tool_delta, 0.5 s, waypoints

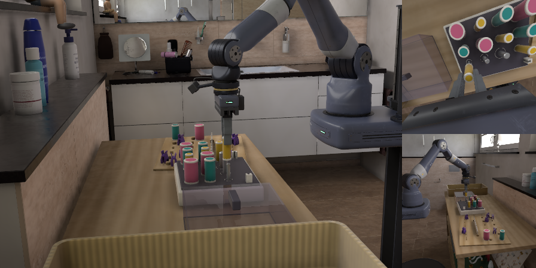R 59 308 1240, 0 100 0, -10 0 100, 22. Base. Camera 1256, -1 23 97, 100 3 0

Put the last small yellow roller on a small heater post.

R500501504500500500494 B500500500
